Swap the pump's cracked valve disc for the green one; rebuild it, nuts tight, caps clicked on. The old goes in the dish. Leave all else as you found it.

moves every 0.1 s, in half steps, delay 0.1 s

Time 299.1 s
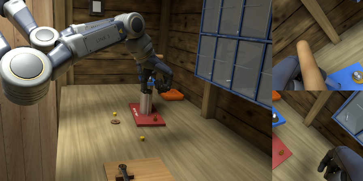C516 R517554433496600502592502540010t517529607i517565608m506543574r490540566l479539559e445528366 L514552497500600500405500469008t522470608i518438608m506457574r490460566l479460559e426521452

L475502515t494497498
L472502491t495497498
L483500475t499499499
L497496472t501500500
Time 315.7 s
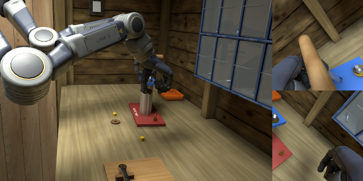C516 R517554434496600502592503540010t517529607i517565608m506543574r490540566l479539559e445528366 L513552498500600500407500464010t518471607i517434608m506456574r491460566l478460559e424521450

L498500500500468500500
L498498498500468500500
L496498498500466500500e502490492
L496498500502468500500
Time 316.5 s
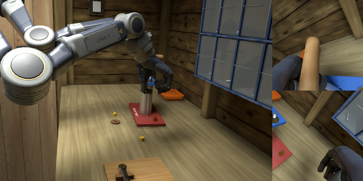C516 R517554434496600502592503540010t517529607i517565608m506543574r490540566l479539559e445528366 L513553497501600500427501432010t518471607i517434608m506456574r491460566l478460559e423520448

Lt500495500
Li501505500
Lt499499500i500506500
L498498502t499503500i500505500
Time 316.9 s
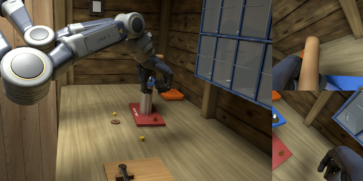C516 R517554434496600502592502540010t517529607i517565608m506543574r490540566l479539559e445528366 L513553497500600500427500432004t518467607i518440608m506456574r491460566l478460559e423520448

Li501506500
L498500502500502500500t501497498i501504497m500500499r500500499
L496500500500514500500t501495498i501504497r500500498l501500499
L496500500500528500500t501494498m500500498
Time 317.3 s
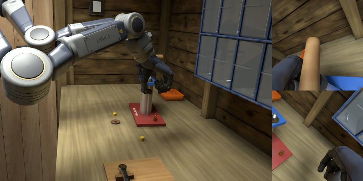C516 R517554434496600502592503540010t517529607i517565608m506543574r490540566l479539559e445528366 L513553497500600500425500434004t518469606i519443608m506456574r491460566l478460559e423520448

L498498500500534500500i501505497l500500498
L500500500500534500500i501506497m500500498r499499498
L500500500500532500500t499495498i501507497
L498500500498532500500t499494497i501508496m500500498e510496508
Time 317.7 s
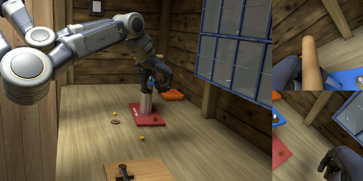C516 R517554434496600502592502540010t517529607i517565608m506543574r490540566l479539559e445528366 L513552497500600500411500454003t519467607i519442608m507456572r490459563l478460557e424521450

L498500500498534500500r500500499l501500499
L498500500500534500500t499493496i502509495
L498500500500534500500
L498500500500534500500t499492496i502510494m500500499r500500499l500500499
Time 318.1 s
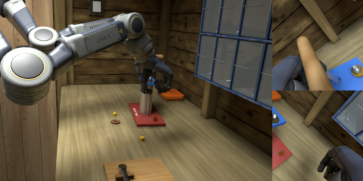C516 R517554434496600502592503540010t517529607i517565608m506543574r490540566l479539559e445528366 L513552497500600500403500478002t519467606i518442608m507456570r490459562l479460556e426521452

L500500500500534500500
L500500500500530500500t500494497i502508495
L498500500500518500500t500498499i501503499
Lt500501500i500499500m500500501r500500501l500500501
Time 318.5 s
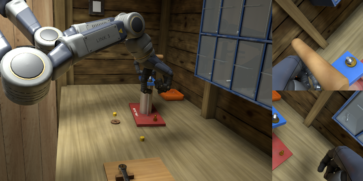C516 R517554434496600502592502540010t517529607i517565608m506543574r490540566l479539559e445528366 L513552497500600500400500501002t519466606i519443608m507456569r490459562l478460556e428521456

Lt500503500i499497500
Lt500505502i499496500
Lt500505501i499494500
Lt499502500i499494500m500500502r500500502l501500501
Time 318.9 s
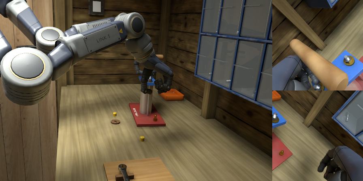C516 R517554434496600502592503540010t517529607i517565608m506543574r490540566l479539559e445528366 L513553497500600500400500502007t518470607i518439608m507456570r490459562l478460557e428521456

Lm500500503l501500502
Li500498500m500500503r500500502l500500502
L498498506r500500502e506492500
L498498510m500500501
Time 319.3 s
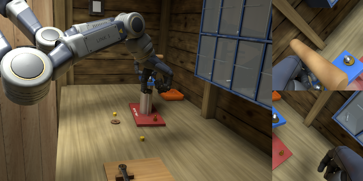C516 R517554434496600502592502540010t517529607i517565608m506543574r490540566l479539559e445528366 L513553497500600500400500502010t518471606i518434608m507456573r490459565l478460558e428520455

Ll501501501
L496500502m500500501
hold
hold
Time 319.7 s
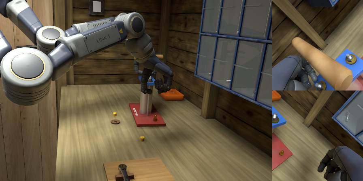C516 R517554434496600502592503540010t517529607i517565608m506543574r490540566l479539559e445528366 L513553498500600500400500502010t517471606i518434608m507456574r490460566l479461560e428520455

L498498500500486500500
L498498500500472500500
L496498498500468498500
L496498500500466498500
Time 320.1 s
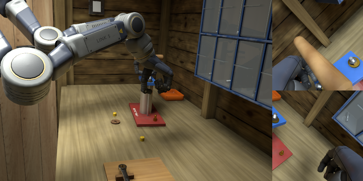C516 R517554434496600502592503540010t517529607i517565608m506543574r490540566l479539559e445528366 L513553498500600500401500485010t517471606i518434608m507456574r490460566l479461560e426521453

L496498500500466500500
L498498498500468500500
L498498498500468500500
L498498500500466500500e496492488
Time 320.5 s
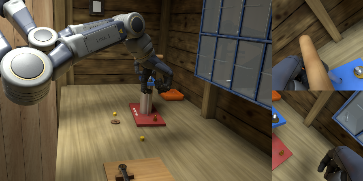C516 R517554434496600502592503540010t517529607i517565608m506543574r490540566l479539559e445528366 L513553498500600500408500461010t517471606i518434608m507456574r490460566l479461560e424521450

L498498498500466500500
L496500498500466500500
L496500500502468500500
L496498500500470500500
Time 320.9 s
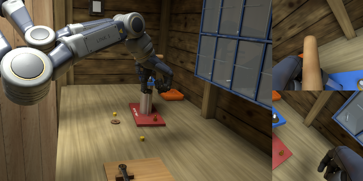C516 R517554434496600502592502540010t517529607i517565608m506543574r490540566l479539559e445528366 L513553497500600500421500439010t517471606i518434608m507456574r490460566l479461560e423520448

L496498500500480500500
hold
hold
Lt500496500i500505499
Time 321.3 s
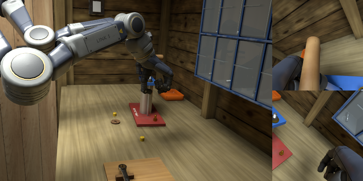C516 R517554434496600502592503540010t517529607i517565608m506543574r490540566l479539559e445528366 L513552497500600500427500432010t517471606i518434608m507456574r490460566l479461560e423520448

Lt500495500
Li500505500
Li501505500
Lt500504500i501505500
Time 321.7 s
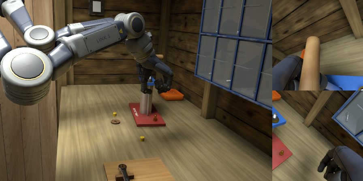C516 R517554434496600502592502540010t517529607i517565608m506543574r490540566l479539559e445528366 L512552497500600500427500432003t517467606i518440608m507456574r490460566l479461560e423520448

Lt500504500i501505500
Lt500498498i500504498
L498500500i500503498m500500499r500500499l500499499
Lt500495499i500503498m500500498r500500498l500499498
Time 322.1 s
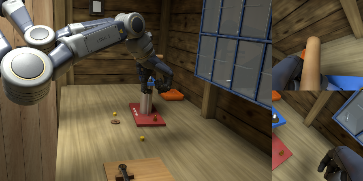C516 R517554434496600502592503540010t517529607i517565608m506543574r490540566l479539559e445528366 L513552497500600500427500432003t517468606i518443608m507456574r490460566l479461559e423520448

Lt501496499i501504498
L498500500500502500500t501496498i501506497m500500498r500500498
L498500500500514500500t501495498m500500498l500500499
L500500500500528500500i501507496e502498500
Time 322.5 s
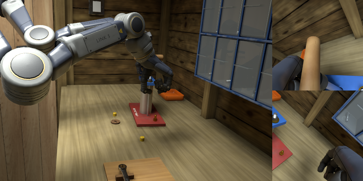C516 R517554434496600502592502540010t517529607i517565608m506543574r490540566l479539559e445528366 L512552497500600500424500435002t518467606i518442608m507456572r490460563l479460557e423520448

L500500500500534500500t500494497i501508496m500500498r500500499l500500499
L500500500500534500500
L500500500498534500500t500492496i502509495r500499499
L500502500498534500500
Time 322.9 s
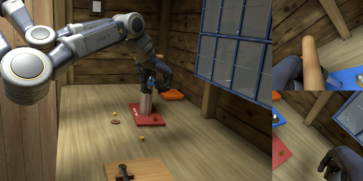C516 R517554434496600502592502540010t517529607i517565608m506543574r490540566l479539559e446528366 L513552497500600500410500457002t518467606i518442608m507456570r490460563l478460557e424520449

L498502500500532500500
L498502498500532500500t500490495i502511494m500500499r500500499l501500499
L500502498500534500500
L498502498500534500500
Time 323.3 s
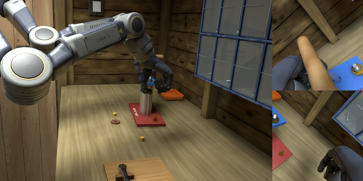C516 R517554434496600502592502540010t517529607i517565608m506543574r490540566l479539559e446528366 L513552497500600500402500480002t518467607i518442608m507456569r490459562l479460556e426520452

L498502498500534500500t500488494i503512493r500500499e513494516
L498502498500532500500t500491495i502510494
L498502498500520500500t500497498i499504498
Lt501501500i495498500r500500501
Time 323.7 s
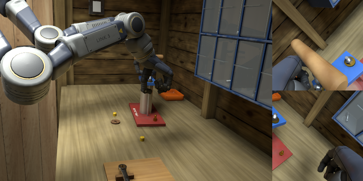C516 R517554434496600502592502540010t517529607i517565608m506543574r490540566l479539559e445528366 L513552496500600500400500502002t517466606i520443608m507456569r490459561l479460555e428520454

Lt502503500i498497500
Lt501505501i499496500
Lt500505501i499495500
Li499494500m500500503r500500502l500500502
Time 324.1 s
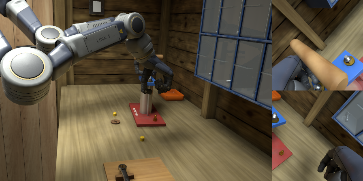C516 R517554434496600502592503540010t517529607i517565608m506543574r490540566l479539559e445528366 L513553497500600500400500502008t518471607i518439608m507456569r490459562l479460556e428520455

Lt499500500m500500504
Lm499500504l500501502
L496498504r500500502l500500502
L496498510i500500499m500500502
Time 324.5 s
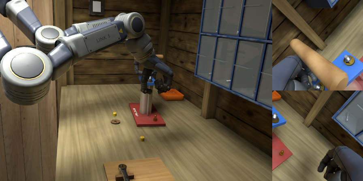C516 R517554434496600502592502540010t517529607i517565608m506543574r490540566l479539559e445528366 L513552497500600500400500502011t518471607i517434608m506456573r490459564l479461558e428520455

Lm500500501
Lm500500501r500501501l500500501
hold
hold
L498498500500486500500
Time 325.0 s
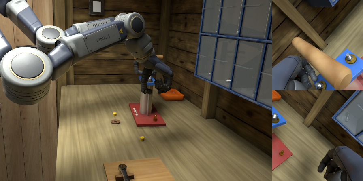C516 R517554434496600502592503540010t517529607i517565608m506543574r490540566l479539559e445528366 L513552498500600500400500502010t517471607i517434607m506457574r491460566l479461560e428520455

L498498500500472500500
L496498498500468500500
L496498500500466500500
L498498498500466498500e493496482
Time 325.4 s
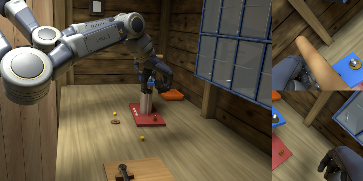C516 R517554434496600502592503540010t517529607i517565608m506543574r490540566l479539559e445528366 L513552498500600500402500479010t517471607i517434607m506457574r491460566l479461560e426520452

L498500498500468500500
L498500498500468500500
L498498500500466500500
L496498500500466500500
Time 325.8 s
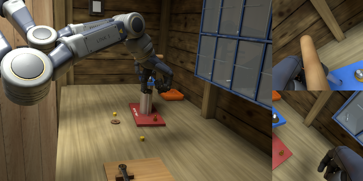C516 R517554434496600502592503540010t517529607i517565608m506543574r490540566l479539559e446528366 L513552497500600500411500455010t517471607i517434607m506457574r491460566l479461560e424520448

L496498498502466500500
L496498498502468500500
L498498500500470500500
L498500500500480500500
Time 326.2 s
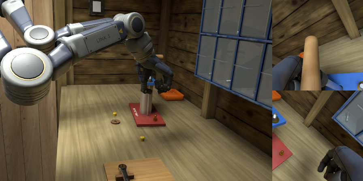C516 R517554434496600502592502540010t517529607i517565608m506543574r490540566l479539559e446528366 L513552497500600500424500435010t517471607i517434607m506457574r491460566l479461560e423519447

hold
hold
Lt500496499i500504500
Lt500495499
Li500505500
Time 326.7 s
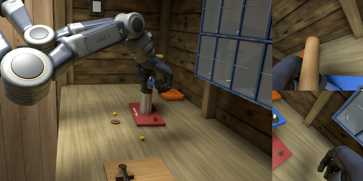C516 R517554434496600502592503540010t517529607i517565608m506543574r490540566l479539559e446528366 L513552497500600500427500432008t517469607i518436608m506457574r491460566l479461560e423519447

Lt500498500i501505500
Li501505500
Lt500504500i501505500
Li500505500
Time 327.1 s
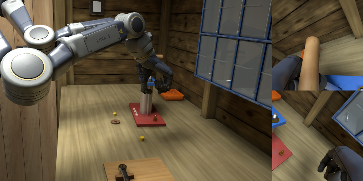C516 R517554434496600502592502540010t517529607i517565608m506543574r490540566l479539559e446528366 L513552497500600500427500432002t517467606i519441608m506457574r491460566l479461560e423519447

Lt500497498i500503498
Li500503498m500500499r500499499l500500499
Lm500500498r500499498l500500498
Lt501496499i501504498
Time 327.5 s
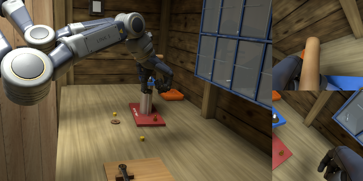C516 R517554434496600502592502540010t517529607i517565608m506543574r490540566l479539559e446528366 L513552497500600500427500432002t517467606i518442608m506456573r491459565l478461558e423519447

Lt501496499i501505498m500500498r499500498
Lt501495498i501506497m500500498l501500499
Lt500494498i501507497
hold
Lt501493497i502508496m500500499r500500499l500500499
Lt501492496i502509495
hold
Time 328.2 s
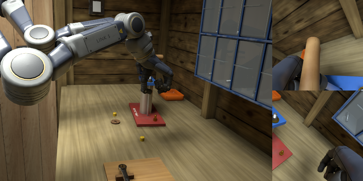C516 R517554434496600502592502540010t517529607i517565608m506543574r490540566l479539559e446528366 L513552497500600500427500432001t518466606i519443608m506456570r490460563l479461557e423519447

L498500500t501491495i501510494m500500499r500499499
hold
Lt501489495i502511494m500500499l501499499
hold
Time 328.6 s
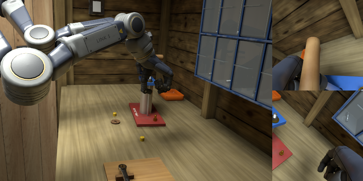C516 R517554434496600502592503540010t517529607i517565608m506543574r490540566l479539559e446528366 L513552497500600500427500432001t517466606i518443608m506456569r490459562l478461556e423519447

Lt502488494i503512493m500500499r500500499
hold
L498500500500502500500t502487493i501513492r500500499l500500499
L500500498500516500500e502496500
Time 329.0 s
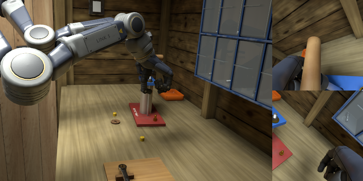C516 R517554434496600502592502540010t517529607i517565608m506543574r490540566l479539559e446528366 L512552497500600500427500432000t517466606i526444608m506456568r490459561l479460555e423519447

L498500500500528500500t503485492i496514491m500500499r500500499
L496502502498534500500
L496502504498534500500t505483490i503516490
L496502502500534500500
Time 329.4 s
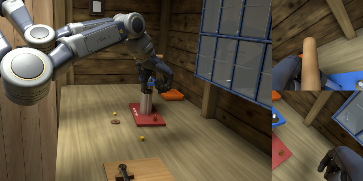C516 R517554434496600502592502540010t517529607i517565608m506543574r490540566l479539559e445528366 L513552497500600500414500449001t517466607i520443609m506456568r490459560l479460555e424519448

L498502502500536500500t504482489i503517489r500499499l500500499
L498502502500536500500e510498512
L498504502500534500500t502480488i504518488m500499499
L498504500500534500500
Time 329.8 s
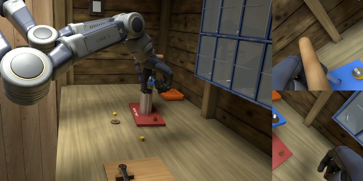C516 R517554434496600502592502540010t517529607i517565608m506543574r490540566l479539559e445528366 L513552497500600500404500473002t519467607i518443609m506456567r490458559l478460554e425519450

L498504500500534500500t501484491i503515491m500500499
L498504500500522500500t500494497i501505497m500501500
Lt500501500i500499500m500501501
L496504500t499502500i499498500
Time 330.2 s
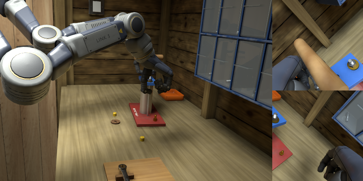C516 R517554434496600502592502540010t517529607i517565608m506543574r490540566l479539559e445528366 L513552497501600500400501491002t520467607i518443609m506456567r490458559l478460554e427519453

Lt499504501i499496500
Lt500505500i500495500
Lt499503499i499493499m500500502r500501503l500500502
Lt499501499i500495499m500500505r500502503
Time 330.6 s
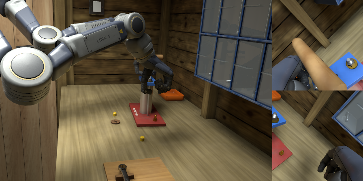C516 R517554434496600502592503540010t517529607i517565608m506543574r490540566l479539559e445528366 L513553497500600500400500491009t519471607i518438609m506457567r490458559l478460554e427520453

Li500498500m500500505r500502504
Lt499500500m500500504r500501503l500500502
L498498502500502500500m500500503
L498498506500512500500r500500502
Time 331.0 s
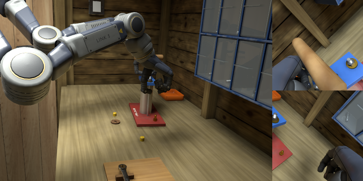C516 R517554434496600502592502540010t517529607i517565608m506543574r490540566l479539559e445528366 L513553497500600500400500492010t518471606i518435608m506457573r490460564l478460556e427520453

L498498508500520500500r500500502l500500502
L498498506500516500500i500500499
L498498504
Ll501501501
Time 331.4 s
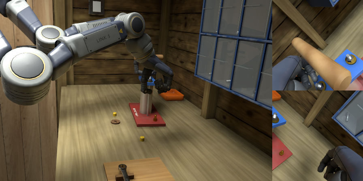C516 R517554434496600502592503540010t517529607i517565608m506543574r490540566l479539559e445528366 L513552498500600500400500502010t518471606i518435608m506457574r490460566l478460558e428519455

Ll501501501
L496498500498498500500
L496500500498486500500e498494490
L498500498500474500500
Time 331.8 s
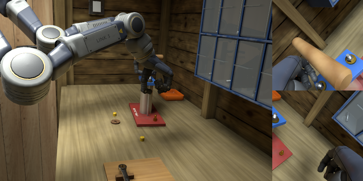C516 R517554434496600502592503540010t517529607i517565608m506543574r490540566l479539559e445528366 L513553498500600499400500498010t518471606i518435607m506457574r490460566l479461559e428519454

L498498498502470500500
L496498498502470500500
L496498498500470500500
L498498498500468498500
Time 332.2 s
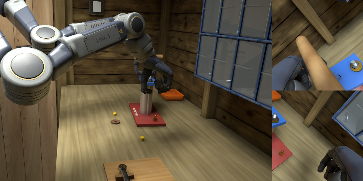C516 R517554434496600502592503540010t517529607i517565608m506543574r490540566l479539559e445528366 L513552497500600500403500475010t518471606i518435607m506457574r490460566l479461559e425519450

L498500498500468500500
L498500498500472500500
L498498500500482500500
hold
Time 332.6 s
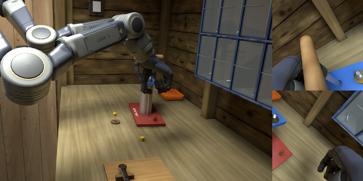C516 R517554434496600502592503540010t517529607i517565608m506543574r490540566l479539559e445528366 L513552497500600500410500456010t518471606i518435607m506457574r490460566l479461559e424520448

hold
Lt500496500i500504500
Lt500495500
Li500505501
Li501505501
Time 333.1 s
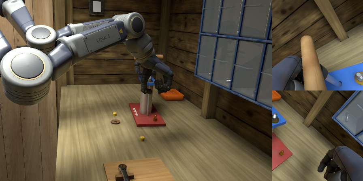C516 R517554434496600502592503540010t517529607i517565608m506543574r490540566l479539559e445528366 L513552497500600500410500456005t518468607i518438608m506457574r490460566l479461559e424520448

Lt500498500i501505500
Li501506500
Lt500502499i500501499
Lt500498498i500504497m500500499r500499499l500500499
